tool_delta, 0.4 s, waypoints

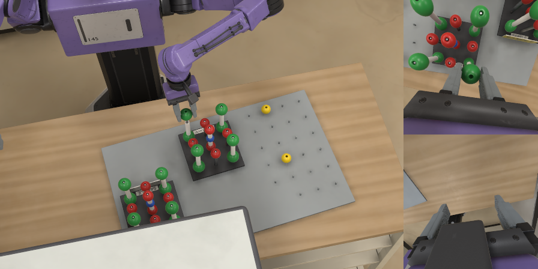R -663 1454 744, 0 100 0, -99 0 -12, 94. L -110 1557 891, 8 96 -26, -96 0 -29, 36. Base. Camera 2542, -4 88 47, 100 4 0

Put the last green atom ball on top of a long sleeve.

R500500500 L491500527500500500491 B500500500
